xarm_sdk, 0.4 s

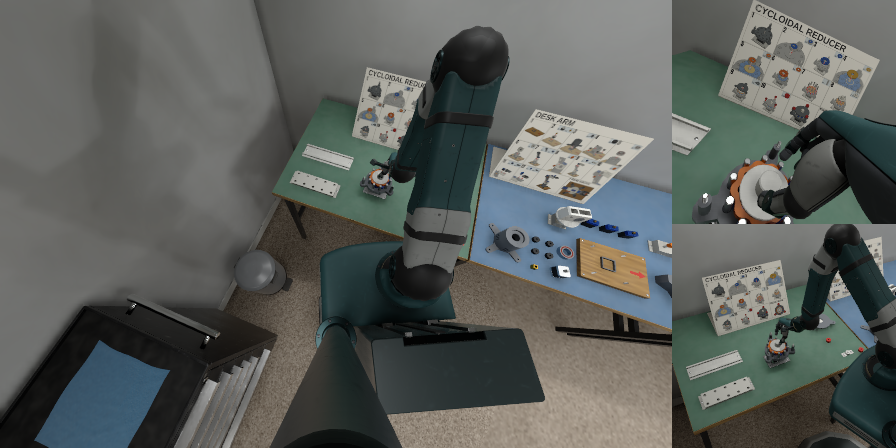R 519 -59 151, 16 27 -95, 83 -56 -2, 27, tips 15 18 124, 15 77 125, 6 43 74. Base. Camera -4 169 926, 36 -2 -93, -7 -100 0
arm.set_servo_cartesian([518.7, -59.3, 151.4, -179.1, -18.1, 55.8])
arm.set_gripper_position(242)
arm.move_thumb(14.9, 17.6, 124.5)
arm.move_index(15.5, 76.5, 124.9)
arm.move_middle(6.2, 43.2, 74.2)
base.move(0.0, 0.0, 0.0)

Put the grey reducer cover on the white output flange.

arm.set_servo_cartesian([518.8, -59.3, 151.4, -179.0, -18.3, 55.9])
arm.set_gripper_position(850)
arm.move_thumb(13.8, -27.4, 114.6)
arm.move_index(19.5, 122.1, 112.4)
arm.move_middle(3.4, 101.5, 114.2)
base.move(-0.1, 0.0, 0.0)
